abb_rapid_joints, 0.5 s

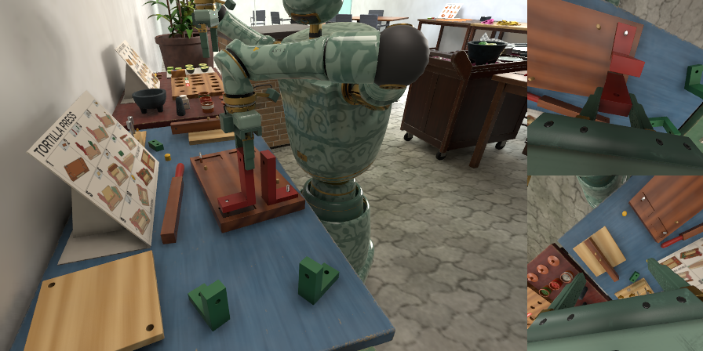R joints 151 55 -91 115 -104 143 -133, 373 -243 333, 0 0 -100, 57 82 0, 110. L joints 138 47 -114 113 142 -102 86, 480 221 160, -1 3 -100, 10 99 3, 44. Torso joints 200. Base. Camera 731 789 483, -40 -76 -51, -88 48 -3
T_ROB_R: MoveAbsJ [150.8,54.8,-90.7,115.4,-104.2,142.5,-133.2], vmax, fine, tool0;
T_ROB_R: g_MoveTo 110.0;
T_ROB_L: MoveAbsJ [137.9,46.6,-113.9,112.9,142.0,-102.1,86.2], vmax, fine, tool0;
T_ROB_L: g_MoveTo 43.5;
Set_torso [200.2];
Set_base [0.0,0.0,0.0];

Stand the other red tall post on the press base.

T_ROB_L: MoveAbsJ [136.4,46.6,-114.1,113.5,140.0,-101.0,86.3], vmax, fine, tool0;
T_ROB_L: g_MoveTo 33.3;
Set_base [0.0,0.1,0.0];
